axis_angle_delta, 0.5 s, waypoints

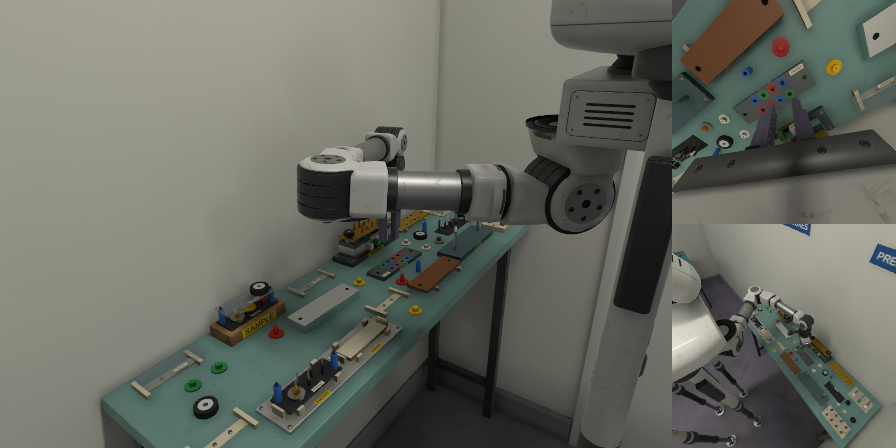R 631 -115 893, 1 0 -100, 38 93 0, 23. Base. Camera 85 733 1347, 59 -71 -39, -78 -62 -5

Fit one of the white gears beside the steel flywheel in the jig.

position: 3.5 -12.7 -2.2; rotation: -0.02 0.00 1.00 18.8
base: 0.0 0.0 0.0
